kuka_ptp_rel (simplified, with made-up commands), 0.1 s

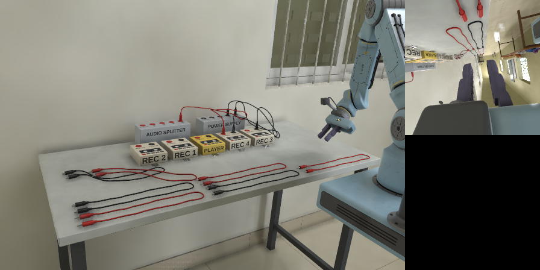R joints 24 36 -4 134 40 67 -8, 385 -18 123, 1 77 -64, -100 2 1, 20. Torso joints 521. Base. Camera -400 957 519, 81 -48 -33, -50 -87 5

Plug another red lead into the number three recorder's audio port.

PTP_REL {A1 -0.24, A2 1.12, A3 0.35, A4 0.64, A5 1.88, A6 -1.32, A7 -1.23}
